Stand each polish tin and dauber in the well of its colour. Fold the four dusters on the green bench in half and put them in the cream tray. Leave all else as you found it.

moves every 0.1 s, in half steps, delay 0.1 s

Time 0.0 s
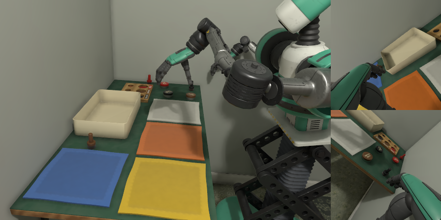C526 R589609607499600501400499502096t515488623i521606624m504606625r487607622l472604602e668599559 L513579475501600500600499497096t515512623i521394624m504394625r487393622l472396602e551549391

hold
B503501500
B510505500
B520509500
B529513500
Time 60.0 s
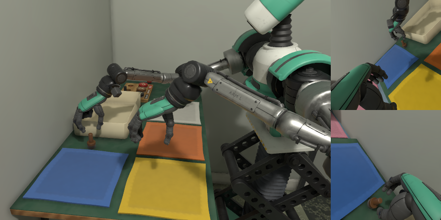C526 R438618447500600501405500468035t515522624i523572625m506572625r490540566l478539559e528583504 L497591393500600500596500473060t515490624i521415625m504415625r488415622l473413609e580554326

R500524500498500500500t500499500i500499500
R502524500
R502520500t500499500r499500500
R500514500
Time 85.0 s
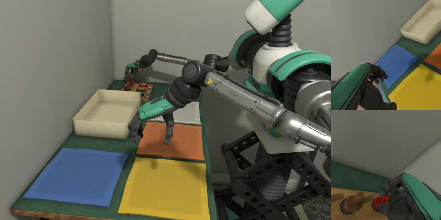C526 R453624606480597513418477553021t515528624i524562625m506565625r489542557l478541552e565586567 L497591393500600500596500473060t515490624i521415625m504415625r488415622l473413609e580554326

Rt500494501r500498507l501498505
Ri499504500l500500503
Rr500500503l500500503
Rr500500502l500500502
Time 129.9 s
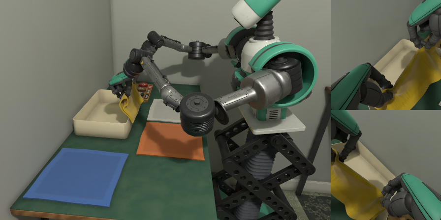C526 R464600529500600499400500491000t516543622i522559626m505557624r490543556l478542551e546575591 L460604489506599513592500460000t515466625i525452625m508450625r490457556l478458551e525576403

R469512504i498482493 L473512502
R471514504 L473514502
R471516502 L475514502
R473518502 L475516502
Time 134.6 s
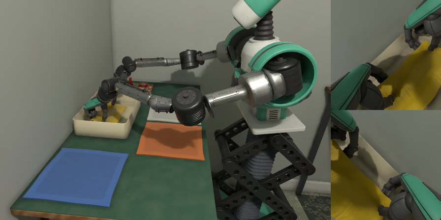C526 R435631531499600500400499491026t515526624i524567625m506567625r490540566l478539560e535583574 L434631491504599513592502460026t515474624i524433625m506433625r490460566l478461559e522581423

R502498498501500510500 L496494499501500518500t500496500i500501500m500502500r500500499
R504500499500500512500 L498494502501500520500t500492499i499504500m500504499r500500497l501500498
R504498501502500512500 L496494501503500521500t501489497i499505499m500505498
R504498501500500512500 L496496499503500521500t500502500i500499500m500499500r500500501l500500501
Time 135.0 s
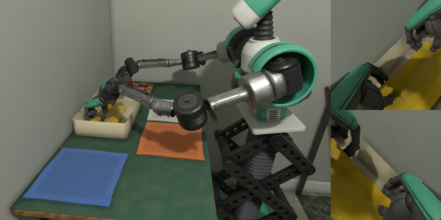C526 R436630531491600500401491491026t515526624i524567625m506567625r490540566l478539560e538584577 L433630491491599514591514460018t515469624i523435625m506436625r490460564l479461558e524584419

R502498500500500512500 L494494499503500521500m500497501l500500502
R502500500500500512500 L494494499501500520500t499507502i501498501
R502498498502500512500 L494490499501500518500
R504498499502500512500 L496486499502500516500e504500486
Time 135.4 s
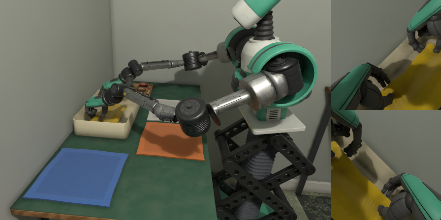C526 R436630532482598501402483491026t515526624i524567625m506567625r490540566l478539560e540586579 L431629491477596515588527461024t515472624i524433625m506434625r490460566l479461560e526586415

R504500501500500512500 L496480499e499494490
R504498501500500512500 L498478498
R502500498500500512500 L498478498
R502498498500500514500 L498476498
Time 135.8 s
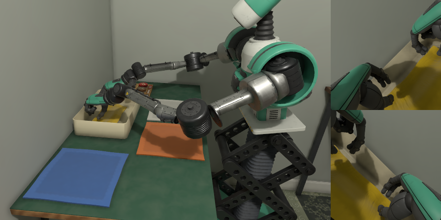C526 R436630531474597502404474491026t515526624i524567625m506567625r490540566l478539560e543588581 L430625491472595516586532461024t515473624i524434626m506434625r490460566l479461560e525585414

R502500498502500514500e511504510 L500476498
R504500501502500512500 L500476498
R502496498501498510500 L498480498
R504498499501498508500 L498482498
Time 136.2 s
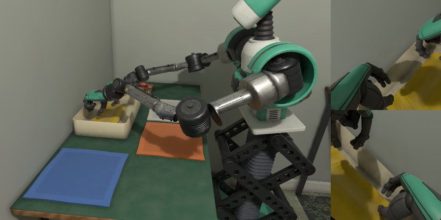C526 R436629531465594502407466491026t515526624i524567625m506567625r490540566l478539560e545589582 L430621491472595516586532461024t515473624i524434626m506434625r490460566l479461560e525583413

R502500500501500506500 L500486500
R502500500499500504500 L500490500
R500500500500500502500
hold
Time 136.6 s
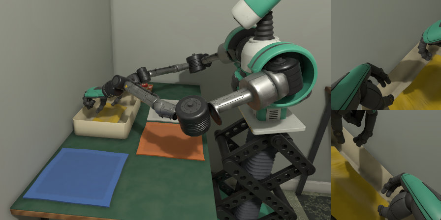C526 R436629531462592502408462491026t515526624i524567625m506567625r490540566l478539560e546590583 L430618490472595516586532461024t515473624i524434626m506434625r490460566l479461560e525583413

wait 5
R500500500
R500502500
R500504500
R500504500
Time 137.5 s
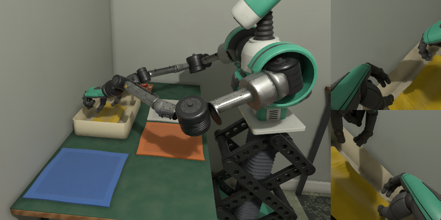C526 R436630531461592503408462490026t515526624i524567625m506567625r490540566l478539560e546590583 L430618490472595516586532461024t515473624i524434626m506434625r490460566l479461560e525583413

R500504500
R502504500
R502506500
hold
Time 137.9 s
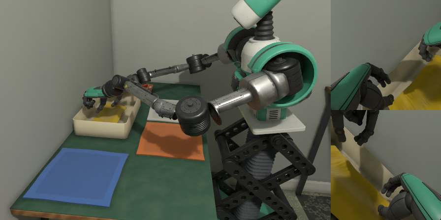C526 R436631531461592503408462490026t515526624i524567625m506567625r490540566l478539560e546590583 L430618490472595516586532461024t515473624i524434626m506434625r490460566l479461560e525583413

R500506500
R500506500
R500506500
R500500500
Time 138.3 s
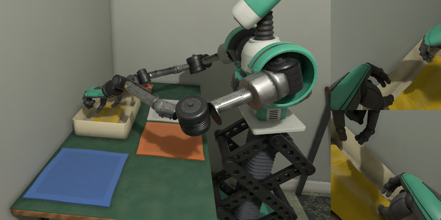C526 R436631531461592503408462490025t515527624i524567625m506567625r490540566l478539560e546590582 L430618490472595516586532461024t515473624i524434626m506434625r490460566l479461560e525583413

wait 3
R500500500t501498501
hold
hold
R498500502
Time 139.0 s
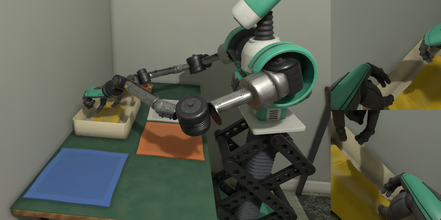C526 R436631531462592503408462490025t515527625i524567625m506567625r490540566l478539560e546590582 L430618490472595516586532461024t515473624i524434626m506434625r490460566l479461560e525583413

hold
R496502501t501498500
R492502501
R490502502t500498500
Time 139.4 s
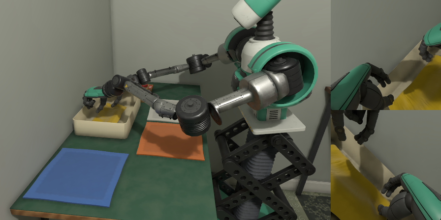C526 R435631532462592503408462491026t516526624i524567625m506567625r490540566l478539560e546590582 L430618490472595516586532461024t515473624i524434626m506434625r490460566l479461560e525583413

R490500502
R489500504
R489502504
R490502502
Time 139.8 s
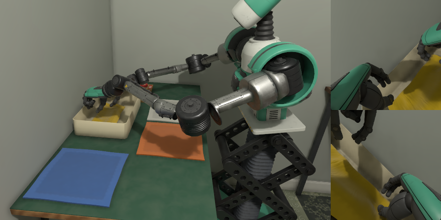C526 R433631532462592503408462491027t516526624i524567625m506567625r490540566l478539560e545590581 L430618490472595516586532461024t515473624i524434626m506434625r490460566l479461560e525583413

R491502503
R491502503t499499500
R491502503
hold
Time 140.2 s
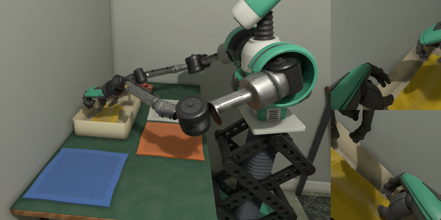C526 R432631533462592503408462491027t515526624i524567625m506567625r490540566l478539560e544590580 L430618490472595516586532461024t515473624i524434626m506434625r490460566l479461560e525583413

R498500502
R498500502
hold
Rt500500501
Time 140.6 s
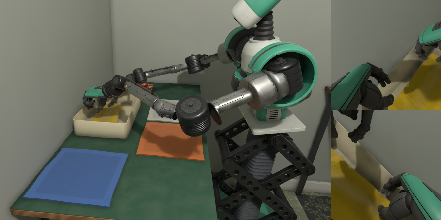C526 R431631533462592503408462491026t515526625i524567625m506567625r490540566l478539560e543590580 L430618490472595516586532461024t515473624i524434626m506434625r490460566l479461560e525583413

R500502500
R500498500 L500496500
R500486498500500502500e510508489 L500484500e509504509
R500466498t500499500e518504476 L500464500500500502500e519500521
R500448498e519494466 L502448500e524486530
R502438500e517482466 L504440499e522474530
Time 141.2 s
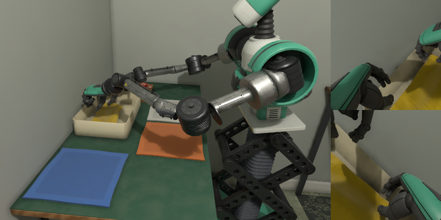C526 R431626533461592502408461491026t515526625i524567625m506567625r490540566l478539560e546590577 L429613491471594516586533461024t515473624i524434626m506434625r490460566l479461560e527582416

R504446499t500500499e515478470 L504448499e520470529
R500456500e512474472 L500456500e518466527
R498460500e512474472 L498462500e516466527
R500464498e511476469 L498464500e516468527
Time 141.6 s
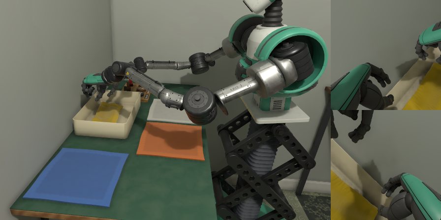C526 R431615533461592502408461491026t515526624i524567625m506567625r490540566l478539560e549585571 L430602490471594516586533461024t515473624i524434626m506434625r490460566l479461560e531575421

R502472498e513478468 L500474500500500498500e518470529
R502490498500500498500e511490469 L502490500e514484526
Re505500481 Le510498516
R500506500
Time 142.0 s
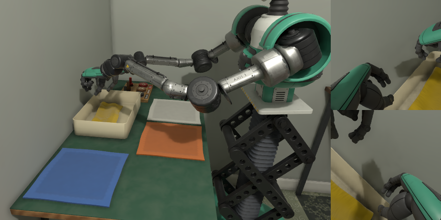C526 R431611533461592502408462491026t515526624i524567625m506567625r490540566l478539560e551582565 L430598490472595516586532461024t515473624i524434626m506434625r490460566l479461560e534571426

hold
L498496500
hold
B501508500
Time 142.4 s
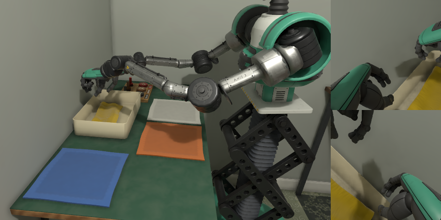C526 R431612533461592503408462491026t515526624i524567625m506567625r490540566l478539560e551582565 L430599490472595516586532461024t515473624i524434626m506434625r490460566l479461560e534572426

B502521500
B502533500
B502533500
B502522500
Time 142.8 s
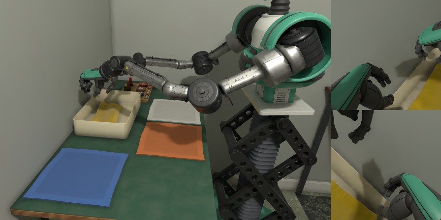C526 R430612525461592502408462491026t515526624i524567625m506567625r490540566l478539560e550582554 L429598482472595516586532461024t515473624i524434626m506434625r490460566l479461560e533572416

R502498502
hold
hold
hold
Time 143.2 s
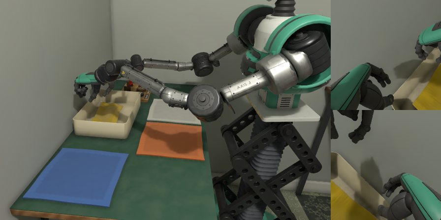C526 R430612521461592503408462491026t515526624i524567625m506567625r490540566l478539560e549582553 L428598479472595516586532461024t515473624i524434626m506434625r490460566l479461560e532572414

hold
hold
hold
hold
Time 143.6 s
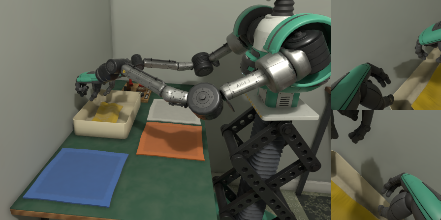C526 R430611520461592503408462491026t515526624i524567625m506567625r490540566l478539560e549582552 L428598477472595516586532461024t515473624i524434626m506434625r490460566l479461560e532572414

hold
hold
R510498501500500498500i500501500m500501500 L510500499i500499500m500499500
R523496507501500496500t500498500i500503500m500503500 L522502503498498498500t500502500i500497500m500497500
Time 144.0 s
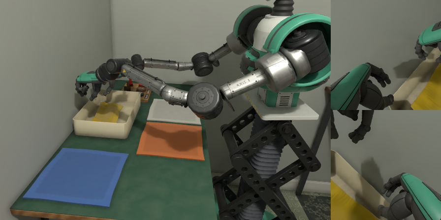C526 R430611521461592503408462491027t515526624i524567625m506567625r490540566l478539560e550582553 L428598478472595516586532461024t515473624i524434626m506434625r490460566l479461560e533572414

R543492521499500492500 L543504510497496493500
R562488531498500490500t500497500i500503500m500503500 L562506519495494491500t500502500
R577488538496500485500t500496500i500503500m500503500 L578508522495492491500t500504500i500496500m500496500
R587486539496500483500m500503500 L588508523494490489500t500502500i500498500m500498500
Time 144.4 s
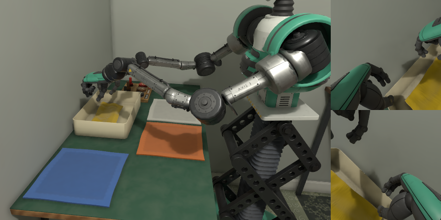C526 R440610525467594502406467491033t515523624i524571625m506571625r490540566l478539560e557583562 L438599481475596513589528463029t515475624i524431626m506431625r490460566l479461560e537578412

R593484542497500481500t500496500i500504500m500504500 L590510523494490489500t500505500i500495500m500495500
R595486542497500481500 L592510524494492487500t500502500i500498500m500498500e517520492
R593486544497500481500t500495500i500504500m500505500 L592512524494492487500t500506500i500494500m500494500e513516492
R593488542499500482500t500497500m500503500 L591512526494492487500t500502500i500499500m500499500e514516500
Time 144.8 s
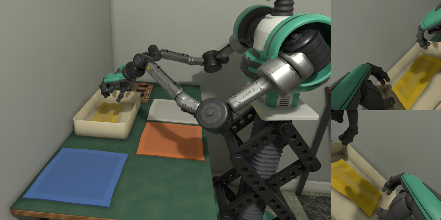C526 R459607534478597500403478491041t515519624i524575625m506575625r490540566l478539560e569581574 L457601485482598508593520468038t515479624i524426626m506426625r490460566l479461560e541583410

R593496542498500484500t500495500i500505500m500505500 L591516530494492489500t500507500i500494500m500494500
R593504544498500484500t500497500i500503500m500502500 L590520534494494489500t501502500i500499500m500499500
R593516544498500486500t500495500i500505500m500504500 L589528540496496489500t501506500i500494500m500494500
R593524544499502490500t501498500i500502500m500502500 L589532543498498490500t500502500i500499500m500499500
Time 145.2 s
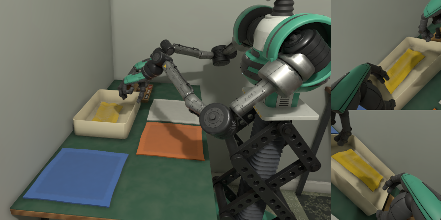C526 R478607542488599499401488491051t514514624i524580625m506580625r490540566l478539560e583574586 L475605491489599503595512472048t515484624i524422626m506422625r490460566l479461560e546588413

R593532544499502492500t501495500i500504500m500505500e581426553 L588534545497498491500t500506500i500494500m500494500
R589532543501500492500t500498500i500502500m500502500e573406551 L584532545497498493500t500502500i500498500m500498500
R578528536501500492500t500495500i500505500m500505500e557402541 L573530539497498493500t500506500i500494500m500494500
R567524526499498492500e554450516 L564526534499498494500
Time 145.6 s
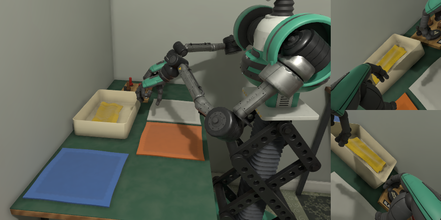C526 R496613551493600500401493492059t515510624i524584625m506584625r490540566l478539560e598557596 L493612500494600502596506474057t515489625i524417626m506417625r490460566l479461560e551593418

R563522524499500492500t500498500i500501500m500502500e568510492 L558524531499498494500t500502500i500498500m500498500
R575532527499500492500t500497500i500503500m500503500e589542475 L568534532499500494500t500503500i500497500m500497500
R582538530501500492500t500498500i500502500m500502500 L578540534497500493500t500503500m500497500
R577544524t500497500i500502500m500502500 L575544525
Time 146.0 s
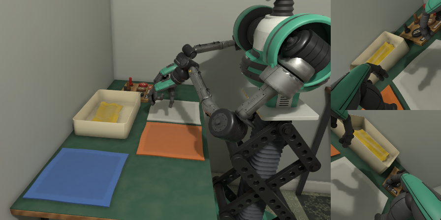C526 R510618556498600499400498491067t515506624i524588625m506588625r490540566l478539560e615561593 L506618507498600501597502475066t515494625i524412626m506412625r490460566l479461560e556596422

R563546511i500501500 L561544513e527514498
R542538502 L540536504500500498500e518508490
R525524498 L522524499
R510512498500500498500 L509514497
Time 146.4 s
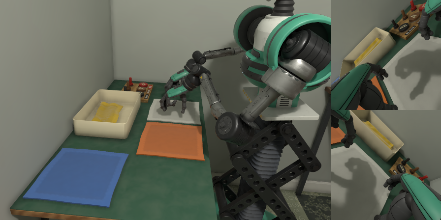C526 R522626559499600500400499491070t515504624i524589625m506589625r490540566l478539560e625563588 L518626510500600500597500475069t515495625i524411626m506411625r490460566l479461560e560598422

hold
hold
hold
L500498500
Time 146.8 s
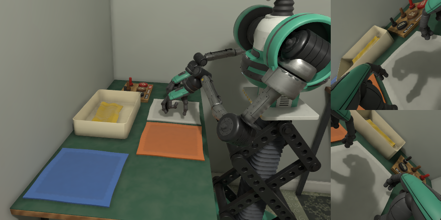C526 R522627558500600500400500491070t515504624i524589625m506589625r490540566l478539560e625563588 L518627510500600500597500475069t515495625i524411626m506411625r490460566l479461560e561598421

hold
L500498500
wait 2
R500502500 L500502500
R500506500 L500506500
R498514500 L502512500
R498518498 L502518500
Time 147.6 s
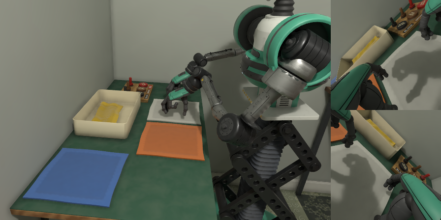C526 R522628558500600500400500491070t515504624i524589625m506589625r490540566l478539560e625564588 L518628510500600500597500475069t515495625i524411626m506411625r490460566l479461560e561599421

R500522498 L504522503
R500520498 L504522503
R500516498 L502516502
R500508500 L500510500
